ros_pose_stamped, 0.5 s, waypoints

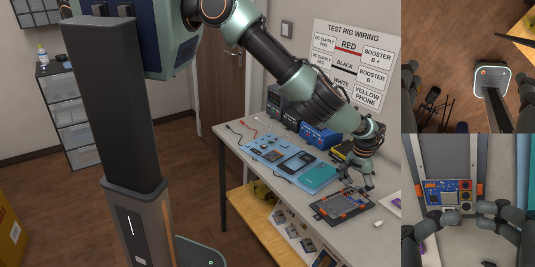R 269 -633 38, 0 0 -100, 60 80 0, 18, tips 0 -18 130, 12 17 131, -12 17 131. L 540 307 251, 0 0 -100, 0 -100 0, 126, tips 0 75 145, 12 -74 147, -12 -74 147. Base. Camera -626 -538 775, 74 41 -54, 45 -89 -6
right_pose: {position: {x: 0.2692, y: -0.6334, z: 0.0384}, orientation: {x: 0.316, y: 0.949, z: 0.000, w: 0.001}}
right_gripper: {position: 0.0178}
right_thumb: {thumb_x: 0.0000, thumb_y: -0.0180, thumb_z: 0.1296}
right_index: {index_x: 0.0115, index_y: 0.0169, index_z: 0.1309}
right_middle: {middle_x: -0.0115, middle_y: 0.0169, middle_z: 0.1310}
left_pose: {position: {x: 0.5398, y: 0.3065, z: 0.2511}, orientation: {x: -1.000, y: 0.000, z: 0.001, w: 0.000}}
left_gripper: {position: 0.1261}
left_thumb: {thumb_x: 0.0000, thumb_y: 0.0751, thumb_z: 0.1454}
left_index: {index_x: 0.0115, index_y: -0.0741, index_z: 0.1465}
left_middle: {middle_x: -0.0115, middle_y: -0.0741, middle_z: 0.1465}
base: {forward: 0.0000, left: 0.0000, turn_left: 0.000}

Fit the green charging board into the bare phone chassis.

right_pose: {position: {x: 0.3666, y: -0.4682, z: 0.0496}, orientation: {x: 0.306, y: 0.950, z: 0.012, w: -0.065}}
right_gripper: {position: 0.0388}
right_thumb: {thumb_x: 0.0000, thumb_y: -0.0288, thumb_z: 0.1295}
right_index: {index_x: 0.0115, index_y: 0.0276, index_z: 0.1309}
right_middle: {middle_x: -0.0115, middle_y: 0.0276, middle_z: 0.1310}
left_pose: {position: {x: 0.5397, y: 0.3066, z: 0.2512}, orientation: {x: -1.000, y: 0.000, z: 0.001, w: 0.000}}
